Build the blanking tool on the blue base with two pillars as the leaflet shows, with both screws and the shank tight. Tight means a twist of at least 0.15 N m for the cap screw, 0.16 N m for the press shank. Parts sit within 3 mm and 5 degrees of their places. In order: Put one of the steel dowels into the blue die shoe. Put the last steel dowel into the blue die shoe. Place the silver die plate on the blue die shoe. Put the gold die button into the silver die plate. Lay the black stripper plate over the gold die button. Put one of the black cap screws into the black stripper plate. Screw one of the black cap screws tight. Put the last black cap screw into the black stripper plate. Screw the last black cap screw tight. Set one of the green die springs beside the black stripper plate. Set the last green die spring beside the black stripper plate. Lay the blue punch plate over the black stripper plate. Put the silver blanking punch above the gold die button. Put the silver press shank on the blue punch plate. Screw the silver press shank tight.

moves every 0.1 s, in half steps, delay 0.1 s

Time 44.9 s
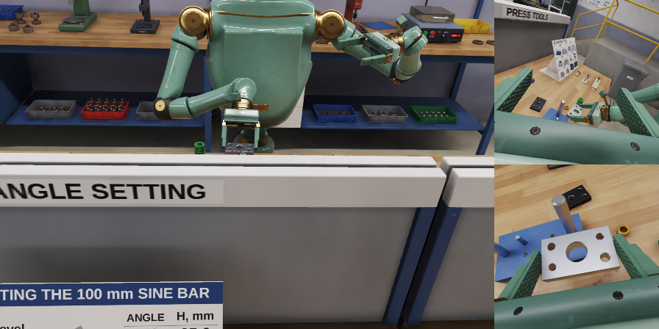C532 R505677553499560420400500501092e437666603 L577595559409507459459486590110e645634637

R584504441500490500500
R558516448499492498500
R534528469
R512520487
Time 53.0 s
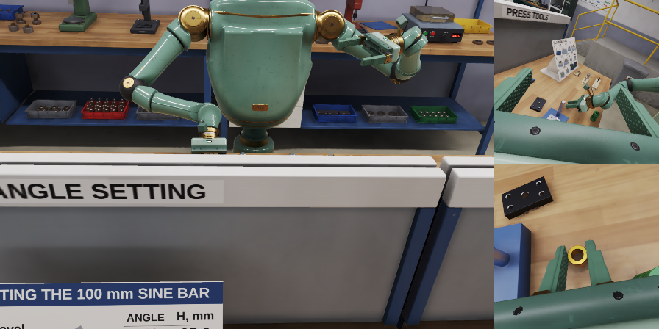C532 R477692537507567426400500491025e406647602 L577596558409507459459486590110e645634637

R578462542500486500500
R586470548498484501500
R588472548500484500500
R590474544500484500500
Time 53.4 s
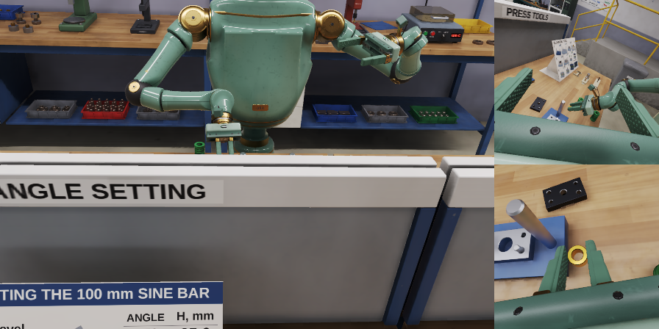C532 R494684546514567427402500481025e417653598 L577596558409507459459486590110e645634637

R589476534500482500500
R590480507499484498500
R583486474499488498500
R561498442500492500500
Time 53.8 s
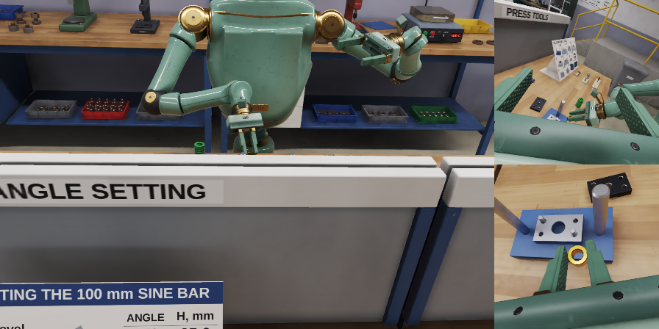C532 R513680550523566429405500470025e432657592 L577596559409507459459486590110e645634637

R541510425
R521524438
R510530463
R503522485
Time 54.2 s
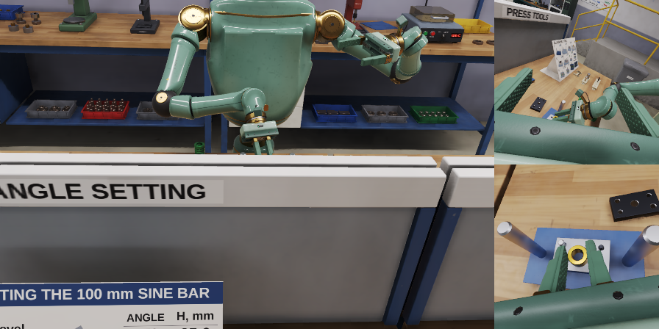C532 R521683537524567430405500467025e437654587 L577596558409507459459486590110e645634637

hold
hold
hold
R499506498
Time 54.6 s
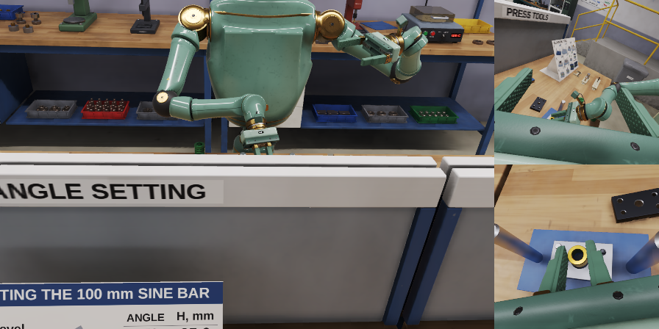C532 R522685536524567429406500467025e437654587 L577596558409507459459486590110e645634637

R502512499503500500500
R500516500
R500516500
R498514501
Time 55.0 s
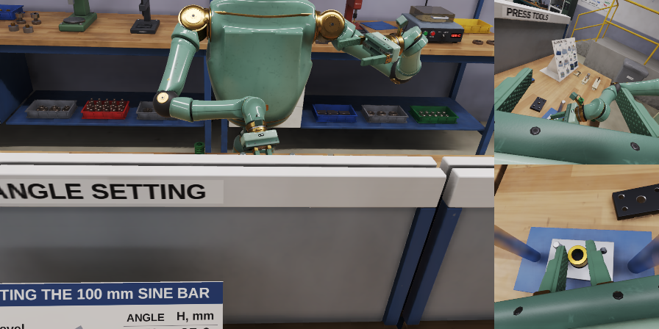C532 R522688536524567430405500467025e437654587 L577596558409507459459486590110e645634637

R498508501
R500506500
hold
hold
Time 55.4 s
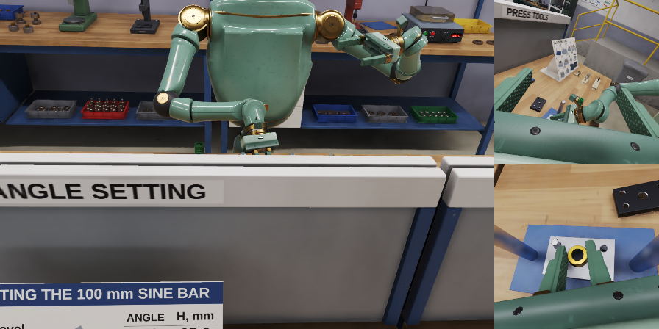C532 R522690536524567430405500467025e437654588 L577596558409507459459486590110e645634637

hold
R500498500500500500510
hold
hold
hold
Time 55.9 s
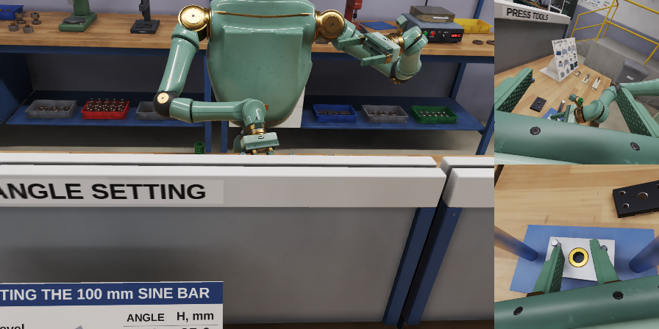C532 R522690536524567430405500467035e438654588 L577596558409507459459486590110e645634637

R498494504
R496484511
R491468521503502500500
R488452532508508503500
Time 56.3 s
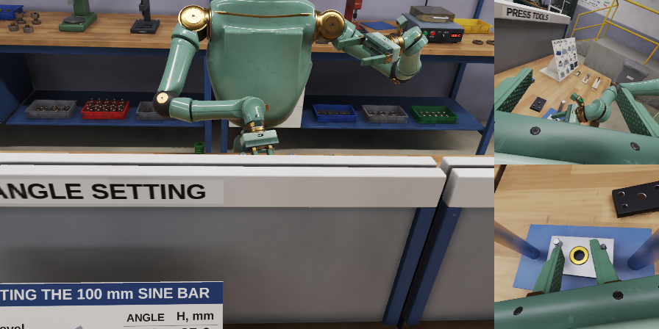C532 R521686538524568431405501468035e437654588 L577596558409507459459486590110e645634637

R480452538515514505500
R468464540521522506500
R456474538522528505500
R446474541520534504500
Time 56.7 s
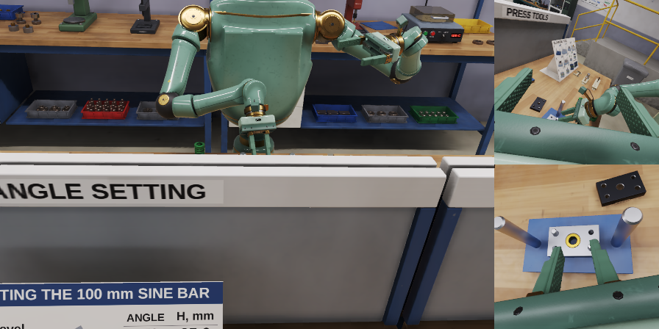C532 R514678547512578438402501482035e440657590 L577596558409507459459486590110e645634637

R443474541515534503540
R446476535513530502540e523534536
R452478533511528501540e497496497
R460478527504524502516e458434438
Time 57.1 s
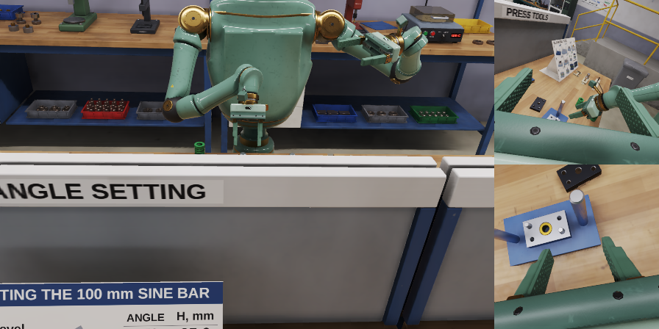C532 R503672555499584445400501504075e442662595 L577596559409507459459486590110e645634637

R461482522498522501500e444398416
R469492513501516502500
R485498505501508502500
hold
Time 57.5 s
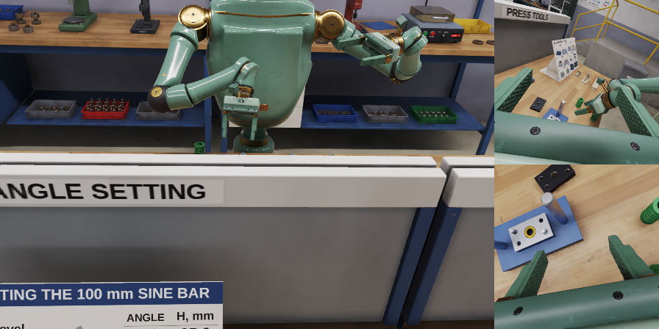C532 R498670558492583445401501515080e434648583 L577596558409507459459486590110e645634637

hold
hold
hold
R498502501e495488488 L500502500
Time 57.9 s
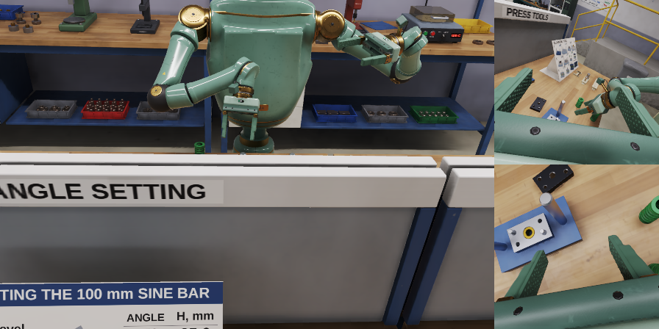C532 R498670558492583445401500515080e434647583 L577596558409507459459486590110e645634637

R498514501e487460464 L500514500e504508502
R500532500503500500500e486446446 L499532498e508518503
R499546498e491454447 L500546497e508530506
R499554498e496470456 L502554499e506538508
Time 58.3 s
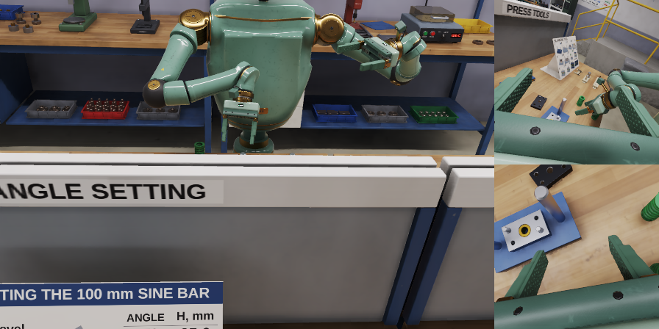C532 R498676558492583446401500515080e432639574 L577602558409507459459486590110e646638638

R498548501e503482463 L500548500e505540503
R500540503e506486466 L498540501e506536500
R500538503e510484468 L500538503e506536500
R500532500e514476467 L500532503e506534500
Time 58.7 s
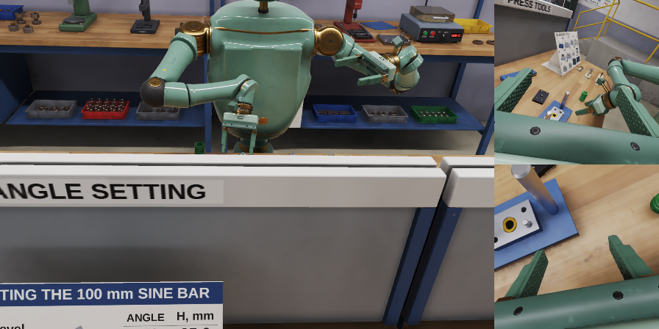C532 R498686558492583446401500515080e433636567 L577612558409507459459486590110e647647638

R498520501500500500500e517462470 L500518503e507524496
R498504501e513462481 L498504504
Re506478495
hold
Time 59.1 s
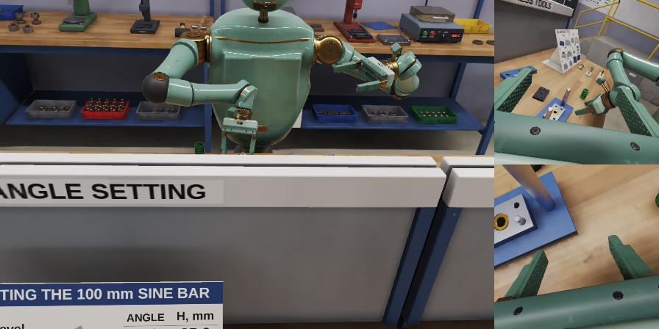C532 R498689558492583445401500515080e436629562 L577614558409507459459486590110e648650638

hold
hold
R479488484506510500500
R456474467512522498500
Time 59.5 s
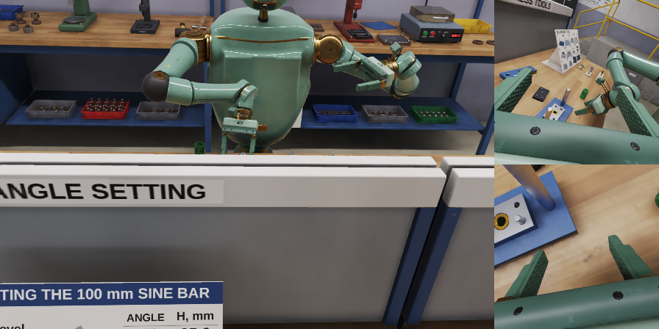C532 R496688557490584447402500518080e434628563 L577615558409507459459486590110e648650638

R440466454516532494500
R435462445519538494500
R444466437520542493500
R460476434521542490500 L501500502
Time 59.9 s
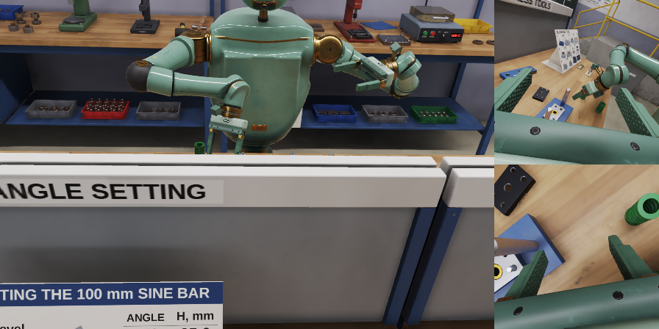C532 R484681545482591463410500543080e422621567 L577614558409507459459486590110e648650638

R482488429518544487500
R502502428518544487500
R524516427515544487500
R540524424514544486500
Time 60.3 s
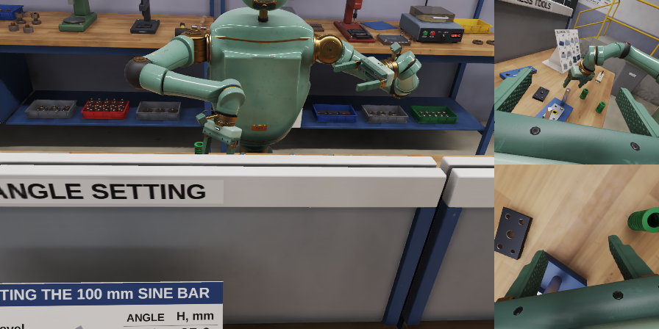C532 R483681529482597483429500570080e426621565 L577614559409507459459486590110e648650638

R549530424511544482500
R551532425510544481500
R553534423509544479500
R551534427507540481500
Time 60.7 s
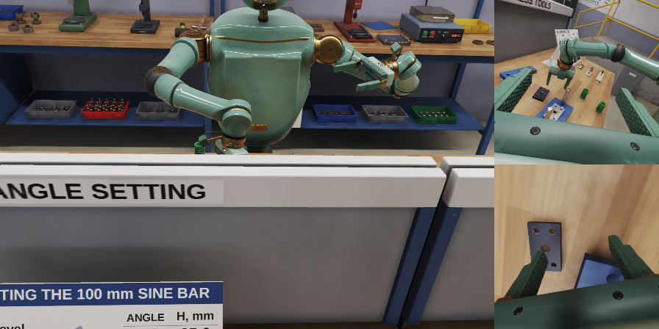C532 R494687513492600497456499590080e443627561 L577615558409507459459486590110e648650638

R541538444504530486500
R527538464499520490500
R513524484
hold
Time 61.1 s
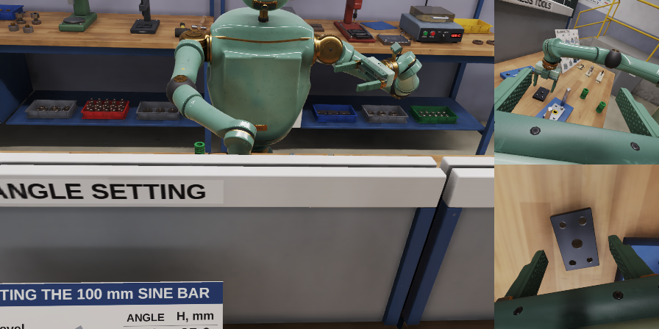C532 R500694504500600501472499596080e455631560 L577615558409507459459486590110e648650638

hold
R501502502
R501504502
R504518505500502500500
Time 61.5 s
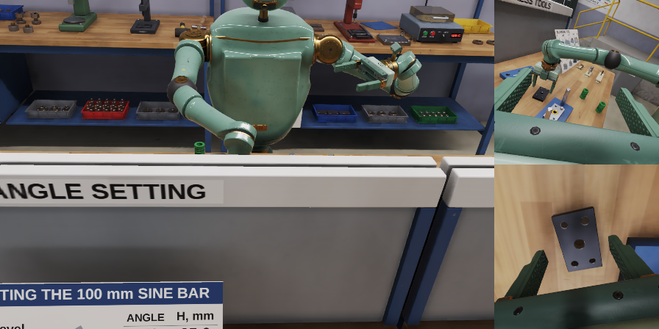C532 R500695504500600500472500596080e455632560 L577615558409507459459486590110e648650638

R505532509
R502536506498502501500
R501530502
R500516500
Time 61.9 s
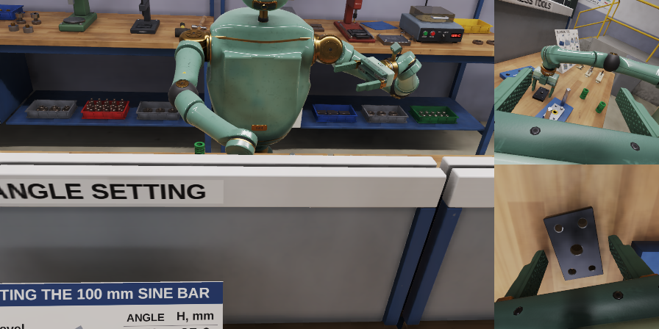C532 R501702505499600500473500596080e456636561 L577615558409507459459486590110e648650638

hold
hold
R500500503500500500460
R498500501500500500460
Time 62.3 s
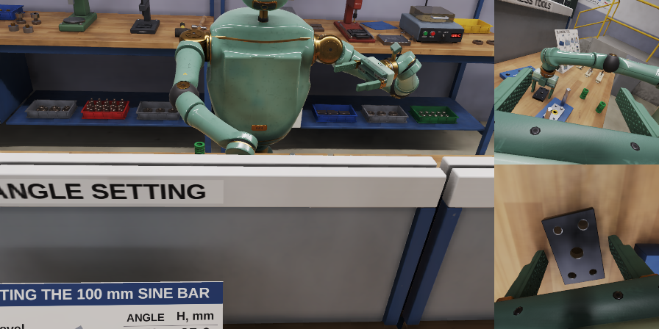C532 R501703505499600500473500596063e456636561 L577615558409507459459486590110e648650638

R498500501500500500460
R500498500500500500490
R500498500500500500490
R500498500500500500490
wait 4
R498488501
R501472502
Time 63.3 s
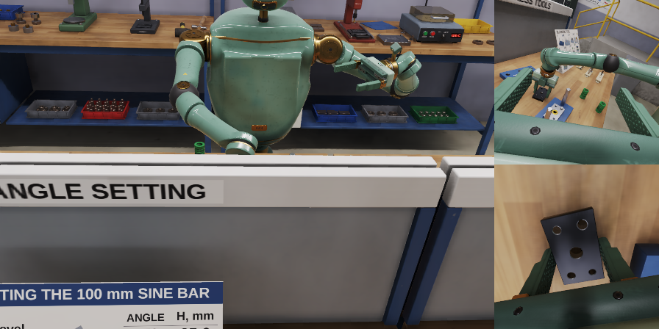C532 R501703505499600500473500596056e456636561 L577615558409507459459486590110e648650638

R516448507
R537432513
R565440521
R586456530500502500500
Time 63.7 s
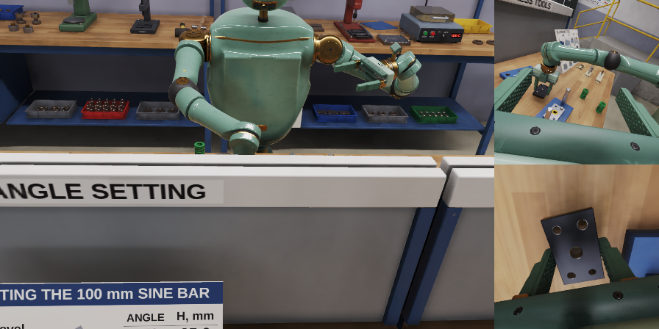C532 R506692507499600500473500596056e459630560 L577614558409507459459486590110e648650638

R584466552500506500500
R564466572499510498500
R535468591500514497500e469472495
R509470600502518499500e451468495
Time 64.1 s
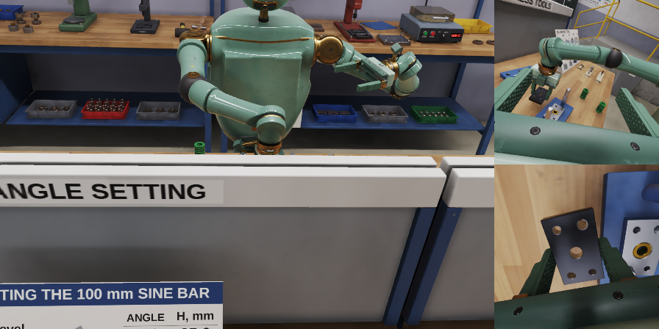C532 R522685519500600499478501598056e461626560 L577615558409507459459486590110e648650638

R496476606502520499500e448468497
R488484603502520499500
R488504578503516500500
R490522550503510500500
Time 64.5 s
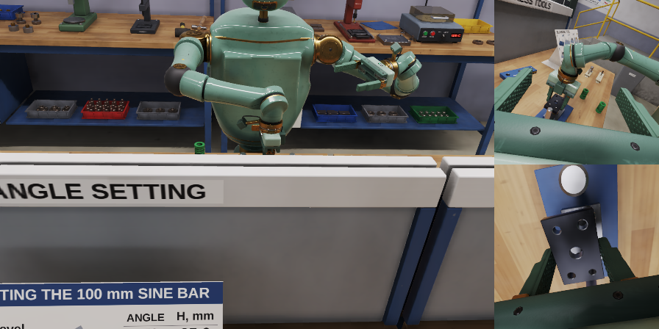C532 R521681540500600499493501600056e451621560 L577614558409507459459486590110e648650638

R497518524
hold
hold
hold
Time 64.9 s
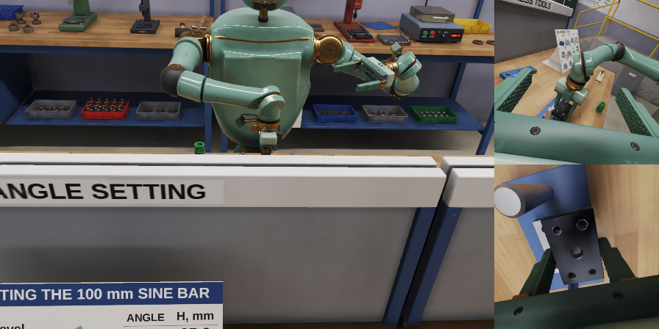C532 R521685544500600500495500600056e450622560 L577615558409507459459486590110e648650638

R502496487
R506498474501500502500
R508498469
R507498478
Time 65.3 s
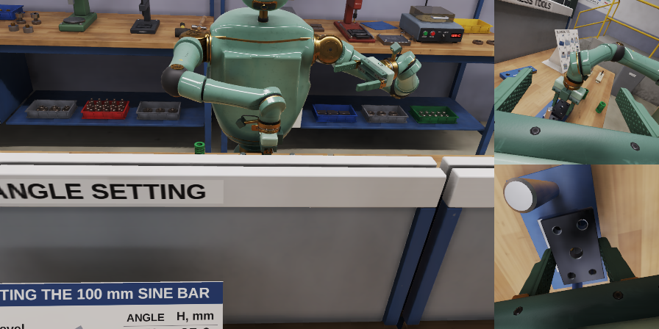C532 R521685540499600501495499600056e453623559 L577615558409507459459486590110e648650638

R504502489
R500508497
R500510500
R500508500
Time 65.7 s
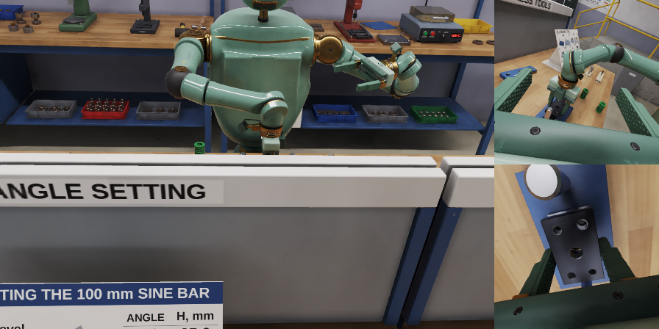C532 R522687538500600501495499600056e454624559 L577615558409507459459486590110e648650638

R498514501
R500520503
R500514503
hold
